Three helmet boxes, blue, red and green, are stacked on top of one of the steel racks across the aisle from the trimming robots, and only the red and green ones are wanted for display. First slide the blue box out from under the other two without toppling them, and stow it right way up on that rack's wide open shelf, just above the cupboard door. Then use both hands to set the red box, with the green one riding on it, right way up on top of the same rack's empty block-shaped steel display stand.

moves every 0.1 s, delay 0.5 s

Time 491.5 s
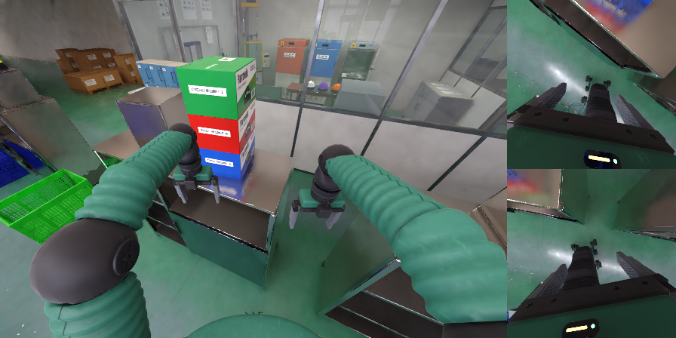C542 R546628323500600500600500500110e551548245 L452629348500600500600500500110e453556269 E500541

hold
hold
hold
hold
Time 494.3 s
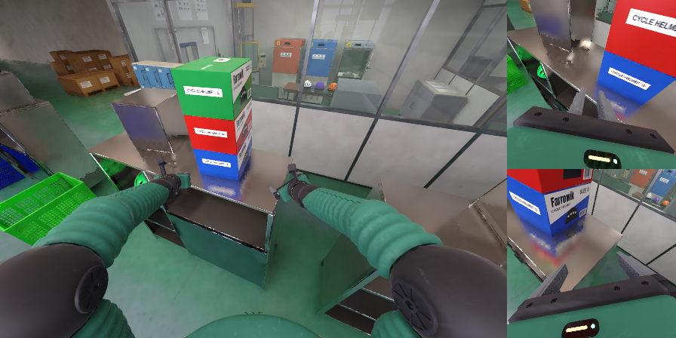C542 R530632379485553583582460540110e546551258 L421626381482549585598508517019e450551258 E500541

R491497511515492502500 L496499506495506492500
R492497509514492502500 L497501506490507490500
R493497507513493503500 L498501502488508490500
R493497504512494503500 L498498497489508490500
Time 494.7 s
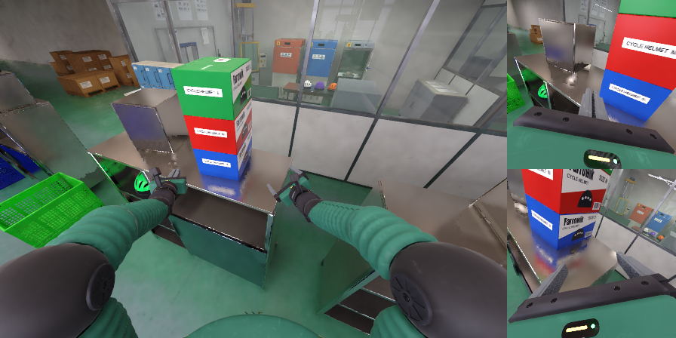C542 R526628381473531591576449541110e547553264 L417620380478527594598509520000e449551259 E500541

R493497502511494503500 L499496494489508491500
R494497502512494503500 L501496493489508491500
R495497502513494504500 L502497493488510491500
R494497502515493505500 L504499495487511490500
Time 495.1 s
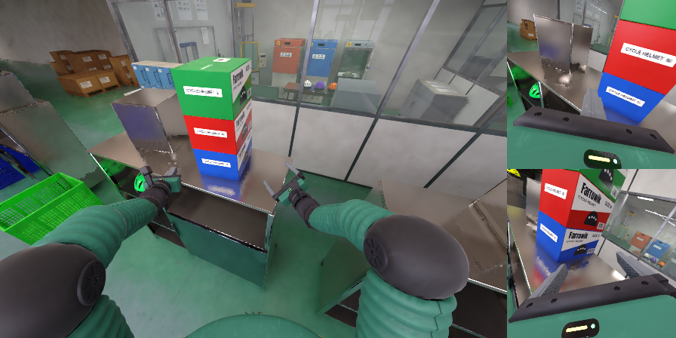C542 R522627386461511591573443538110e548559275 L416620382490535593599499511000e445551257 E500541

R493497502515493505500 L503501496486512491500
R493497501515493505500 L503500497486513491500
R494496499516493505500 L502500496487514491500
R494496497517493505500 L503499496489514492500
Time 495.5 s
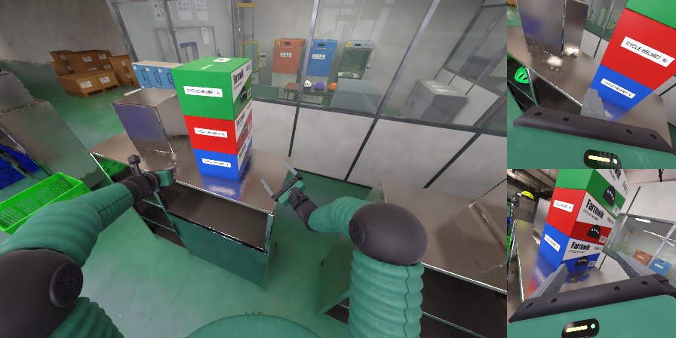C542 R519626388453494588572440534110e550566286 L415618381506549587599487501000e441551258 E500541

R494495496518493505500 L504498495490515492500
R496496496516494505500 L504498495492513494500
L503499497496507496500
R501498497503499501500
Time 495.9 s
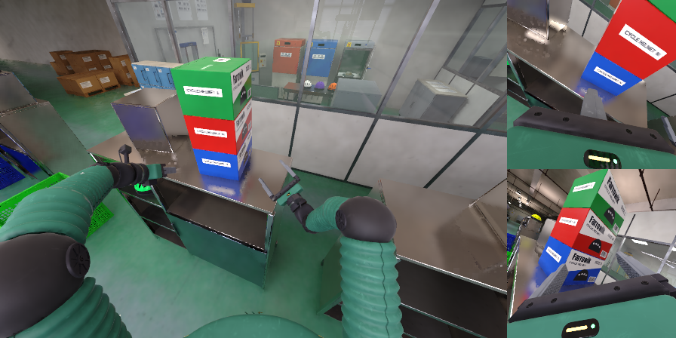C542 R516625388446472579573438529110e552578296 L416618380528563573595473487000e436556266 E500541

R501497496
hold
L502497497
hold
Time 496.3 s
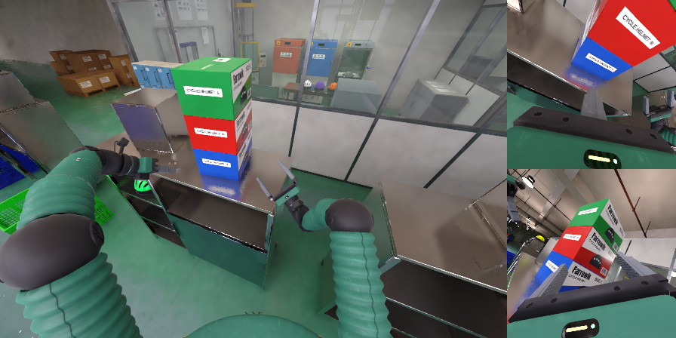C542 R514625387442452566575438521110e553589303 L417619378546568557589461475000e430562275 E500541

L502498499
R502498499 L503497498
hold
hold
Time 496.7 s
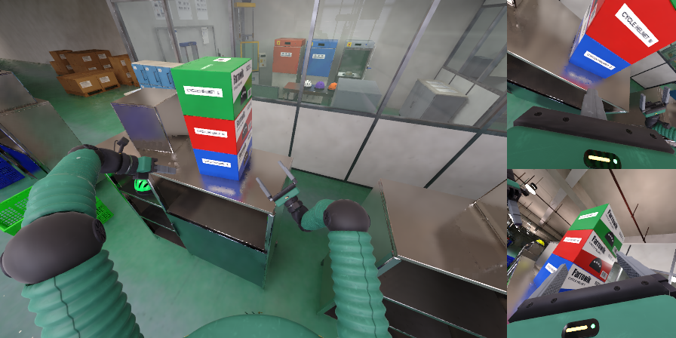C542 R514624387442451565575438521110e553589304 L417619378547568556588460474000e430562275 E500541

L501497498
R501498498
B501502499
B505507496
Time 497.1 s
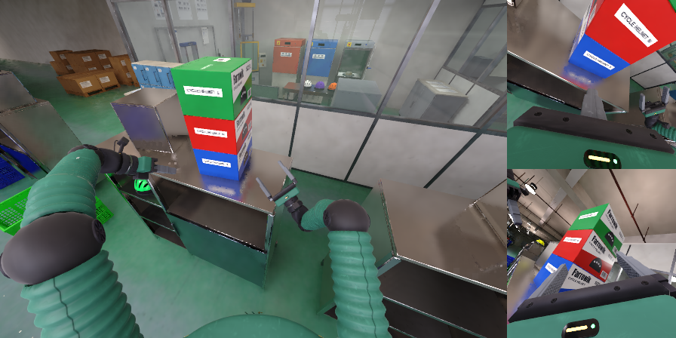C542 R514624387442451565575438521110e553589303 L418618378547568556588460474000e430562274 E500541

L500499499 B512514490
B520522485
B526530480
B532536475
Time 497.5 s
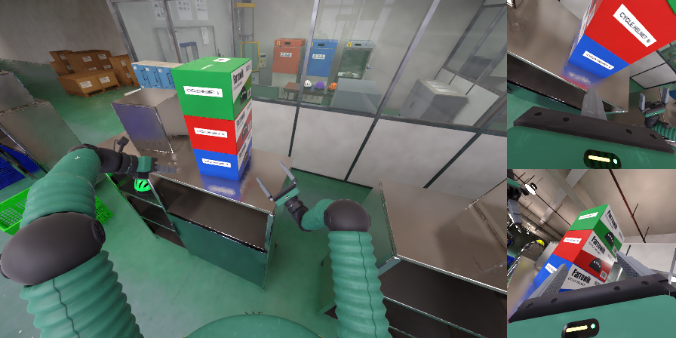C542 R514624387442451565575438521110e553589304 L417618378547568556588460474000e430562275 E500541

B537541472
B540544469
B542546467
B544547467
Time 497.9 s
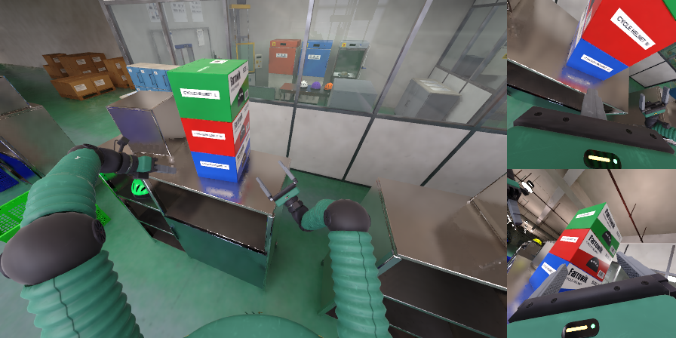C542 R513624388442450565576438521110e548589307 L416617379547568557588461474000e424562280 E500541

B543547467
B541545468
B538541471
L503497497500500501500 B533537474
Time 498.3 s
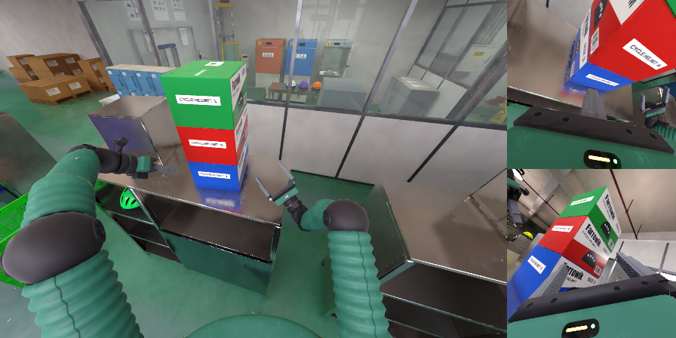C542 R513624387442451565575438521110e551589305 L417618378547568556588460474000e427562279 E500541

L505496496 B527531478
B522524483
B515517489
B507509494
